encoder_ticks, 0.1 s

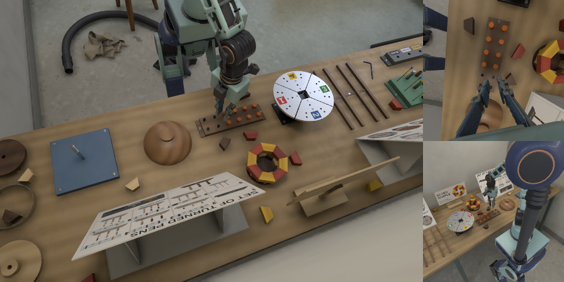R joints 51 33 51 119 -37 45 -94, 438 -61 931, -1 0 -100, 89 45 0, 22. Torso joints 375. Base. Camera 855 -318 1662, -40 22 -89, 34 94 8
2625,2429,2631,3403,1628,2564,983,22,375,0,0,2048

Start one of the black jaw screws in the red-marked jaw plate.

2605,2464,2590,3412,1574,2522,979,22,376,0,0,2048
